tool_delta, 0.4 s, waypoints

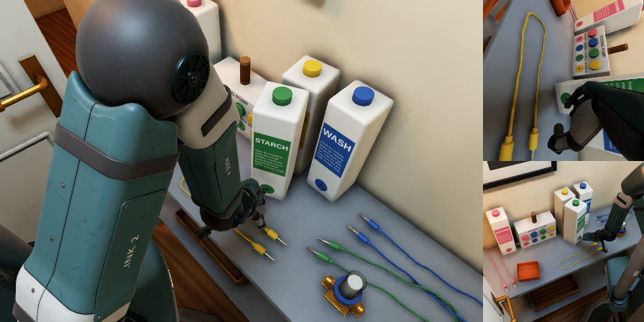R 45 698 372, 49 87 -5, -3 7 100, 23, tips 17 21 106, 17 73 108, 6 43 74. Base. Camera 760, -1 80 60, 100 1 0

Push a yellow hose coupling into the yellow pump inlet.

R481477532501500517501t499500500i500500500m500500500 B500500500
